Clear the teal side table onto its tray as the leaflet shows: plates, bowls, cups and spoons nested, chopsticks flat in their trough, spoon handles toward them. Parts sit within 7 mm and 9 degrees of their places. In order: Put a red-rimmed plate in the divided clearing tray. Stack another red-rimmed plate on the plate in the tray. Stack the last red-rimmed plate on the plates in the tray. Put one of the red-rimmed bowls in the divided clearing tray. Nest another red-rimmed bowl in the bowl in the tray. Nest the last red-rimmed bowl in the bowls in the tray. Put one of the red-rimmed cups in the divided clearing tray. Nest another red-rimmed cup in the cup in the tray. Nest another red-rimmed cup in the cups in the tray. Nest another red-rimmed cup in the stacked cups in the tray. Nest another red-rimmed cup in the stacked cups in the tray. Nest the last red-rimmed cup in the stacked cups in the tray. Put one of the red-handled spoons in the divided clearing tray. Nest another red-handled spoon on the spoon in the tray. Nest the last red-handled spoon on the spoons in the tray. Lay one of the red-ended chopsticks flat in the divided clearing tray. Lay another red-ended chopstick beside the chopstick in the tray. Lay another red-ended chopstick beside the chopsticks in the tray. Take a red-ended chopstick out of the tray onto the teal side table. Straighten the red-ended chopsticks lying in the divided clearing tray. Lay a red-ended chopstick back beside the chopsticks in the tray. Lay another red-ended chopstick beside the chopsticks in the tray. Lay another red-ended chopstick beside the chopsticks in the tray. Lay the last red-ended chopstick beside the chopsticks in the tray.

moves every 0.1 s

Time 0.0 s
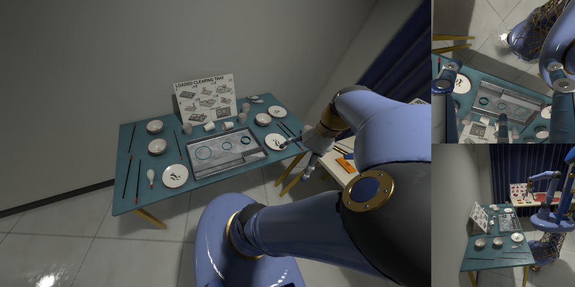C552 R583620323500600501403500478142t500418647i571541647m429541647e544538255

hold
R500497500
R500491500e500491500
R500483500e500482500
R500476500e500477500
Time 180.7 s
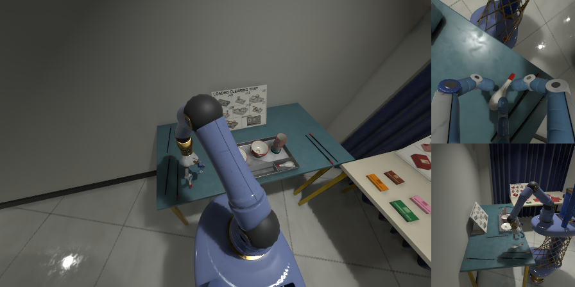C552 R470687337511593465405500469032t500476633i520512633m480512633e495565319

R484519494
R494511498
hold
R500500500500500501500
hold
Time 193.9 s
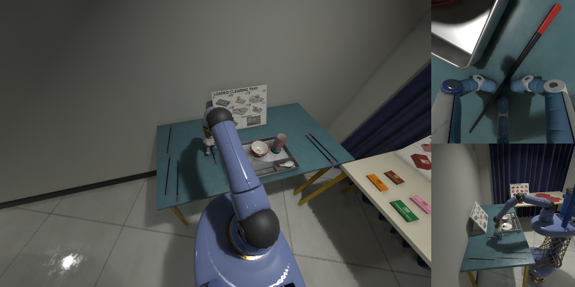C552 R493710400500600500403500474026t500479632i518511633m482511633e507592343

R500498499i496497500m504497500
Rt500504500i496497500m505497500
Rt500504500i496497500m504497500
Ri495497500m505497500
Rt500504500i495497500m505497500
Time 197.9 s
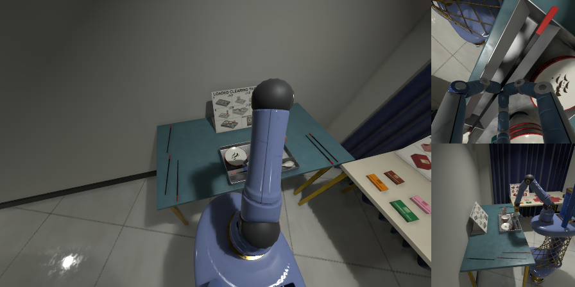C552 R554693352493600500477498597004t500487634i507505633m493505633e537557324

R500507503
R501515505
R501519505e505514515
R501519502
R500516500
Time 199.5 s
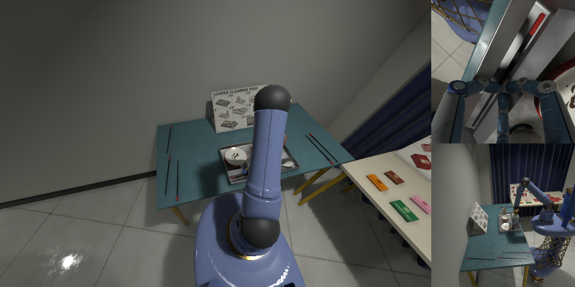C552 R554704354493600500477498597011t500486633i512507632m489507632e541565332

hold
hold
R499491500
R496482500500501500500t500497500i502501500m497502500
R483475501500505499500t500493500i506503500m494504500
R469473504500510499500
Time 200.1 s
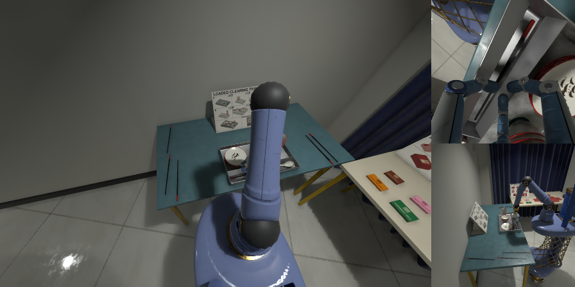C552 R551697354494600501480498598018t500483633i514508632m486508632e536560328

R454476506500517499500m496502500
R446481506500524499500
R442485507500528499500
R441488507500529499500
R440491507500528499500
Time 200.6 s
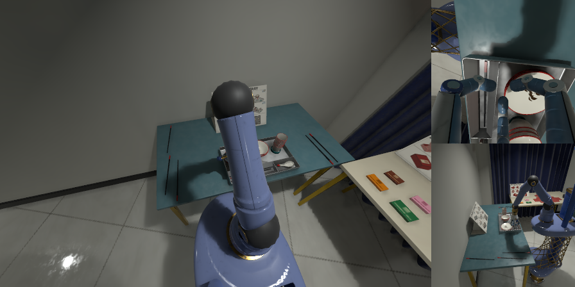C552 R527688357496600502517499599026t500479633i518510633m482510632e510555317

R439493507500528500500
R439495507500528500500
R440496507500528500500e454515478
R440498507500529500500
R439499507500529500500
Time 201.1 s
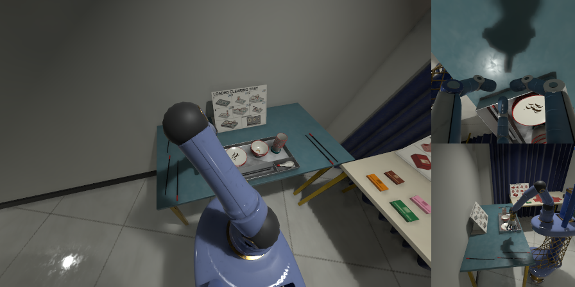C552 R492685360499600502568499574026t500479633i518510633m482510632e485562306

R439501507500528500500
R439503507500528500500
R440506507500528501500
R441509507500528501500
R444513507500524501500
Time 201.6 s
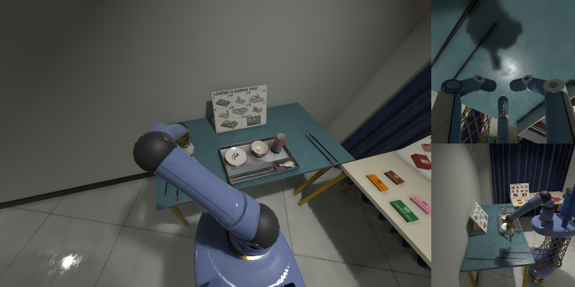C552 R459687363501600500595499531026t500479633i518510633m482510632e467577298

R450516506501519501500e479534497
R465518504501511501500e485528500
R480517502
R493511502
hold
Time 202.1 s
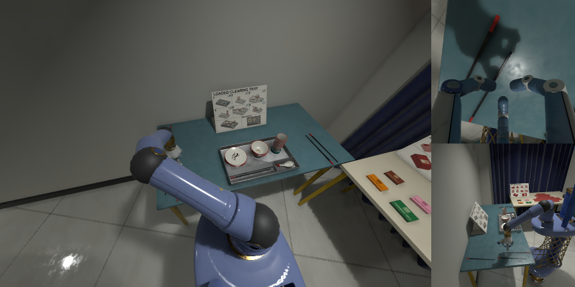C552 R443695365501600500599499513026t500479633i518510633m482510632e460590298

hold
R500499500
R500500498
R501501488
R503503476
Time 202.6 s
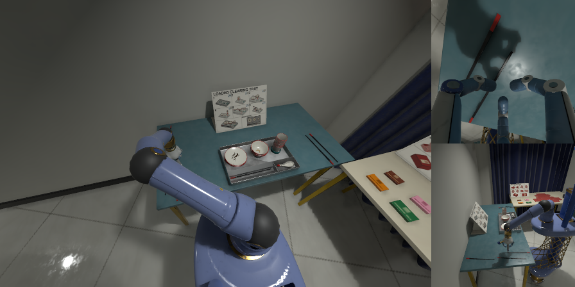C552 R443696363500600500599500513026t500479633i518510633m482510632e460589297

R504506466
R503510460
R503517460
R503523465500499500500e495502483
R502525478e494509492
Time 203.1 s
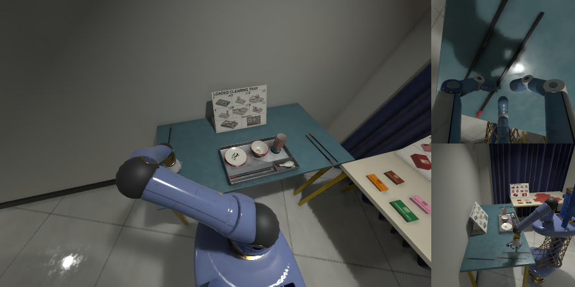C552 R445703344500600501599500514026t500479633i518510633m482510632e459584286

R501524490e494513501
R501520497
R501515499
R501508499
hold
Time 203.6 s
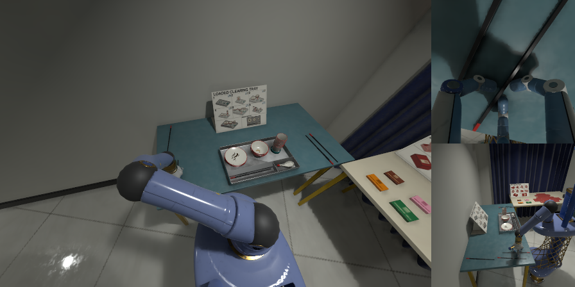C552 R445712341500600501599500514025t500480632i518510632m482510632e457589288

hold
R500499500t500499501m500500501
R500496500t500502501i498499500m502499501
R500496500t500505500i496498500m504498500
Rt500505500i496498500
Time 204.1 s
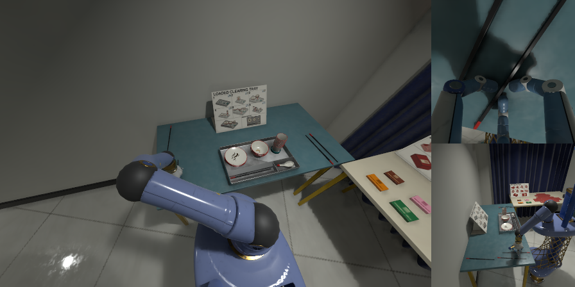C552 R445711341500600500599500514020t500483633i516509632m484509632e457589287

Rt500504500i496498500m504497500
R500499501t500504500i496498500m504498500
Rt500504500i496498500m504498500
Rt500504500i496498500m504498500
Rt500504500i496498500m504498500
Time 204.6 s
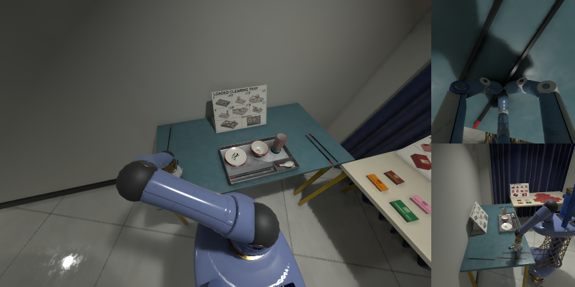C552 R445711341500600500599500514009t500488633i511507633m490507633e457588287

Rt500499500i500499500m504497500
Ri501500500m504497500
Rm505496499
Rt500501500i499499500m501499499
Rt500502499i498499499m500499498
R500498500
